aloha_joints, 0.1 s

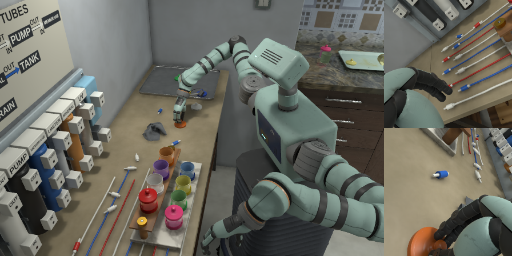R joints 97 123 -108 125 134 -39 -37, 375 -392 887, 0 0 -100, 71 71 0, 10, tips 13 22 105, 20 45 105, 5 45 106. L joints 121 120 -92 123 116 -77 50, 438 399 1062, 0 0 -100, -100 4 0, 64, tips 13 -1 105, 20 -77 105, 5 -78 105. Torso joints 178. Base. Camera 616 799 1727, -20 -78 -59, -97 24 0
[2.111, 2.088, -1.609, 2.139, 2.031, -1.347, 0.867, 0.79, 0.013, -0.001, 0.105, 0.020, -0.077, 0.105, 0.005, -0.078, 0.105, 1.686, 2.144, -1.888, 2.178, 2.341, -0.687, -0.648, 0.12, 0.013, 0.022, 0.105, 0.020, 0.045, 0.105, 0.005, 0.045, 0.106, 0.178, 0.000, 0.000, 0.000]

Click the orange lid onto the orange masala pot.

[2.111, 2.089, -1.609, 2.139, 2.032, -1.347, 0.867, 0.80, 0.013, -0.001, 0.105, 0.020, -0.077, 0.105, 0.005, -0.078, 0.105, 1.687, 2.151, -1.872, 2.183, 2.341, -0.705, -0.628, 0.00, 0.014, 0.040, 0.100, 0.018, 0.039, 0.103, 0.005, 0.040, 0.102, 0.178, 0.000, 0.000, 0.000]
